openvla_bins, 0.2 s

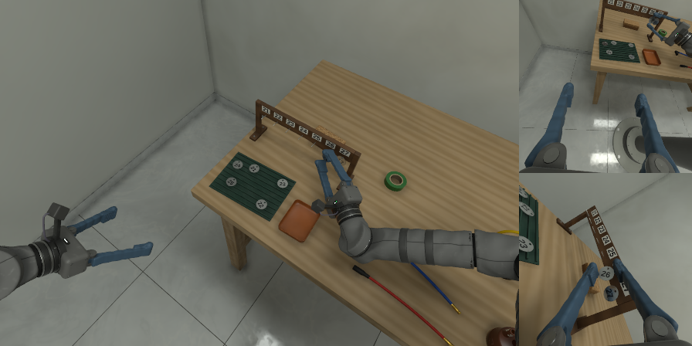R 184 -38 882, -22 -81 54, 31 -58 -75, 31. L -301 132 721, 54 -13 83, 75 52 -40, 124. Camera 829, 0 -56 -83

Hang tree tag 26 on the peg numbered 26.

131 126 131 128 128 128 58 128 128 128 128 128 128 255
